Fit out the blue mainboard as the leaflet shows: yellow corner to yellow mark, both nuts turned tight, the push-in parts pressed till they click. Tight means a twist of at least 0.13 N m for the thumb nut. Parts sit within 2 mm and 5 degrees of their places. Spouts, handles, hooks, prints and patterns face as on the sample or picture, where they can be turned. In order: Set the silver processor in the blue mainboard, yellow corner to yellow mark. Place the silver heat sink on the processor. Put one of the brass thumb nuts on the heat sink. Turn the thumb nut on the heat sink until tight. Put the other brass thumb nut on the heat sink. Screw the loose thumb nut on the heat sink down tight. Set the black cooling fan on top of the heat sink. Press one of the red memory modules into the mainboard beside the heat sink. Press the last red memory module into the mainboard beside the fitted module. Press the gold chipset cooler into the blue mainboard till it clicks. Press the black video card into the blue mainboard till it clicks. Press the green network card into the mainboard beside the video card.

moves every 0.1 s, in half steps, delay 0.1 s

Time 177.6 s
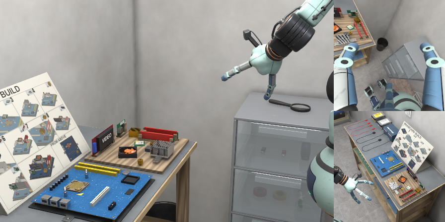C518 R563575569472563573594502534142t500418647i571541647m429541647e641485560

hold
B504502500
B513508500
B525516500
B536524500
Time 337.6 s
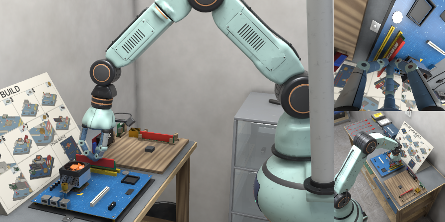C518 R448628538485598489465484407000t500490644i504505645m495505643e525511541

R498508499503504503500
R500510500502504501500
R500508500
R500512500t499531477i467473459
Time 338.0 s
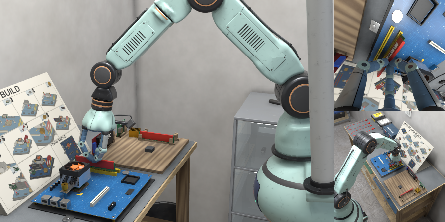C518 R447629537484598491464485408000t500490644i504505645m495505643e524512541

R500516500
R500520500500500500500
R500526500
R500530500i464477459m532480467
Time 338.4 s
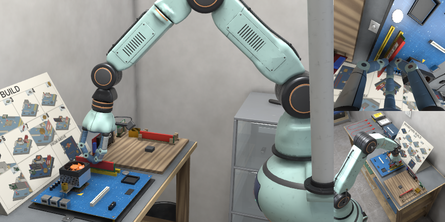C518 R447630537483598491464485408000t500490644i504505645m495505642e524512541

R500534500
hold
hold
R499536502
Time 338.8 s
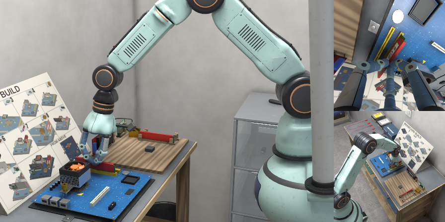C518 R447631537482598491464485408000t500491643i504506645m495506642e523512541

R499540502
R500544503
R499548504
R502548504t500527480m532477466
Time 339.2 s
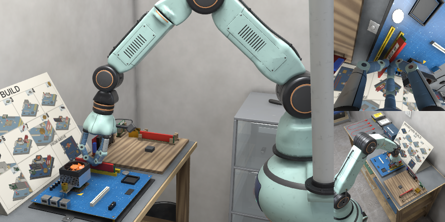C518 R447632537482598491464485408001t500492642i504507645m495508642e523513541

R502552504
hold
Rt500524483i465473458
R500544500t500522485
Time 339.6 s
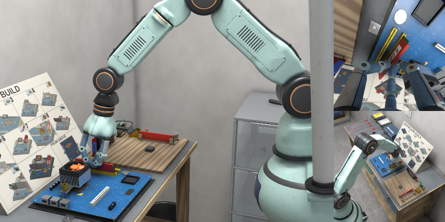C518 R447633538482598490464484408001t500496639i504509646m496511643e522513541

hold
R500542500
R500532500t500522486
R501522498
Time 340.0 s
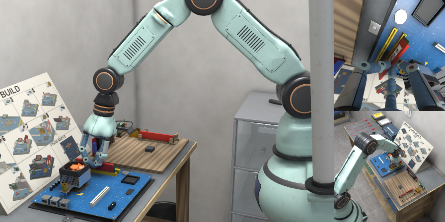C518 R447633538482598490464484408001t500496639i504510646m496511643e522514541

R501514498
R500506500t500523484
R500506500m532474465
Rt500524483
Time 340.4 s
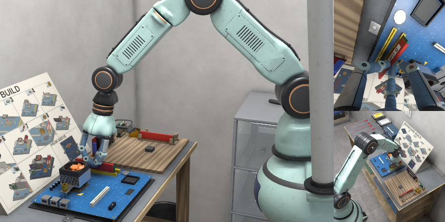C518 R447633538483598490464485408001t500494640i504509646m496510643e523513541

hold
hold
R502508504
R503508505
hold
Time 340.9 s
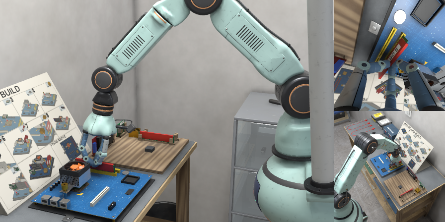C518 R447633538483598490464485408001t500494641i504509646m496510643e523513541

R502508504
Rt500525482
hold
Rt500520487i470478470m526480475
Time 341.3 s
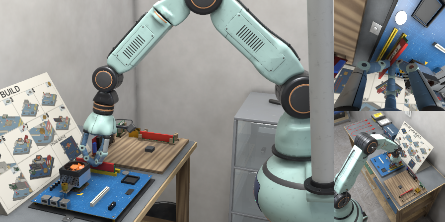C518 R448633539483598490464485408001t500494641i504509646m496509643e523513542

Rt500507496i488491492m510492493
Rt500499500i501500500m499500500
Rt500498500i501500500m499500500
R500508500
R500504500
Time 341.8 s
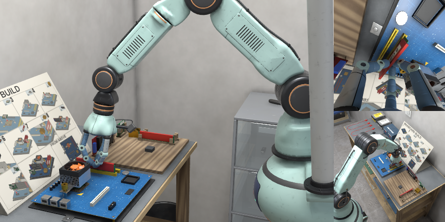C518 R448633539483598490464485408006t500492641i507511647m494512644e523513542

R500494500
R500478500
R500464500
R502472501
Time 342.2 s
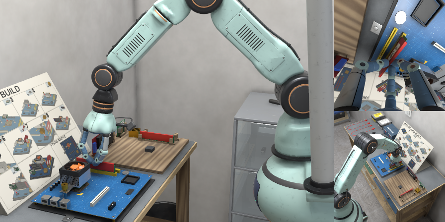C518 R448630539483598491463485408007t500491641i507510647m493511644e524512541

Rt500499502i505501499m497499501
R500500500t500496504i506500500m495499502
Rt500494504i506499500m494499502
R502498501t500493503i505499501m494500502
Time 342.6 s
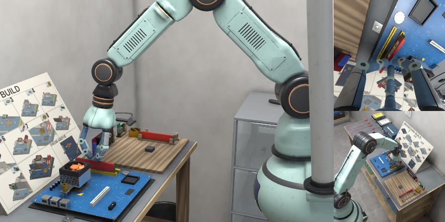C518 R448628539484598491463485408009t500490643i510510646m491509645e525511541

R512488514i503500500
R525478533501500498500t500497501i502500500
R540480558504500495500m498500500
R552492575503498493500t500499500
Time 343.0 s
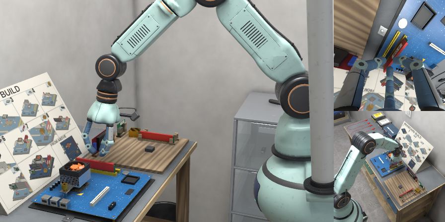C518 R451624544484598491463486408019t500483646i515509647m486509647e528508543

R559500583503498493500
R561500587505500494500
R561500587506500492500
R562500586505498491500
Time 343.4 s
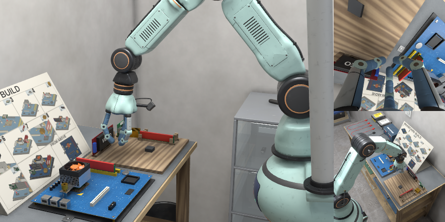C518 R464624562489599494464490407020t500482646i515509647m484509646e534504549

R560502584505498491500
R561502587506498492500
R559500586506498492500
R559500583505500491500
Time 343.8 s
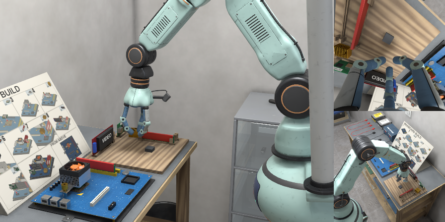C518 R478624580494600497465495407020t500482646i515509647m484509646e539502555

R554504577505500491500
R547510566
R534524548504498495500
R520534529
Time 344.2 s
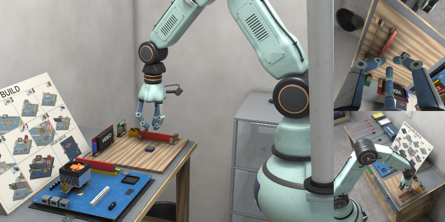C518 R489625596499600499465498406020t500482646i515509647m484509646e542502561

R508524512
hold
R500500500
hold
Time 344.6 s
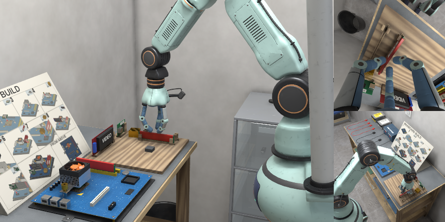C518 R491629598500600500465500406020t500482646i515509647m484509646e540504564

R500502500
R498510499
R500516497502502501500
R498518499
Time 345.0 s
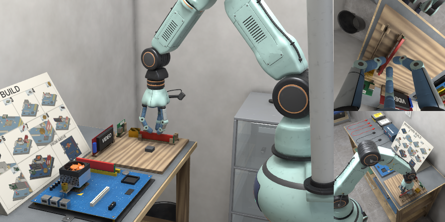C518 R491630598500600500465500406020t500482646i515509647m484509646e540505564

R500518500500500500500
R500512500
hold
hold
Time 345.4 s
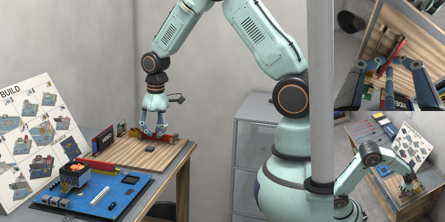C518 R491634598500600500465500406020t500482646i515509647m484509646e538506565

hold
Rt500504500i495497500m504498500
hold
R503498500t500504500i495497500m504498500
R503496500t500504500i495497499m504497500
R500484500t500504500i494496499m504497500
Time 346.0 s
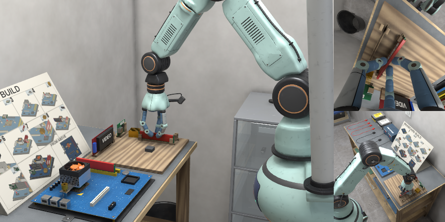C518 R491634598500600500465500406012t500486646i512507647m488508647e538506565

R498470499t500499500m500499500
R498460496i494496499
R493460489t500508496i491494494m509495495
R477468468t500523488i476485481m526485482
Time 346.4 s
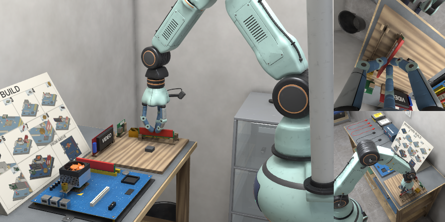C518 R491628598500600500465500406009t500485647i508505648m489506647e541503563

R460476447t500534477i466479464m536479465
R447488432t500536473i464477458m536478461
R442496422i465477459m536478460
R440500418t500533474i464477458
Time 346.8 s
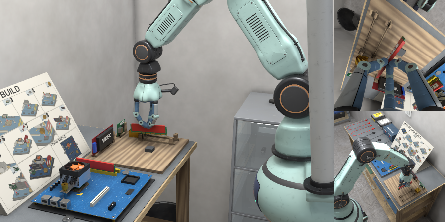C518 R483623588500600501465500406001t500489646i504505645m494505645e541502557

R439500420
R440500418
R440500418t500533475
R440500418
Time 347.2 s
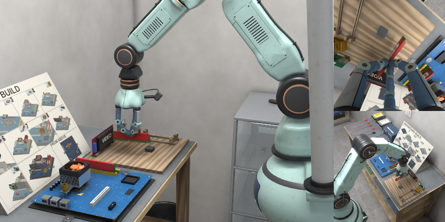C518 R470623570500600501465501406001t500490645i504505645m494505645e534505551

R441500420
R443500424
R448502430
R455508441
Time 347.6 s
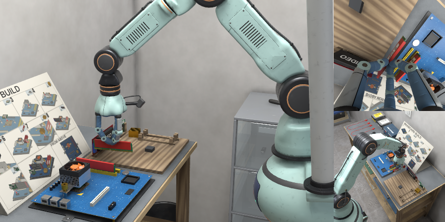C518 R457623553500600501465501406001t500490645i504505645m494505645e527509544

R464514453
R479522472
R490526487
R498518496
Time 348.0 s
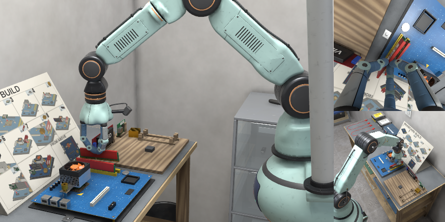C518 R449626543500600501465501406001t500490645i504505645m494505645e521514540

hold
R500500500
hold
hold
R502502501501500506500
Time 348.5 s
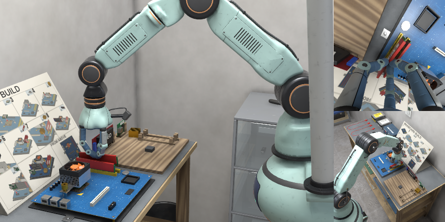C518 R449628542500600501465501406001t500490645i504505645m494505645e520516540

R504502501502498510500
R504504501502498510500
R503506500502500507500
hold
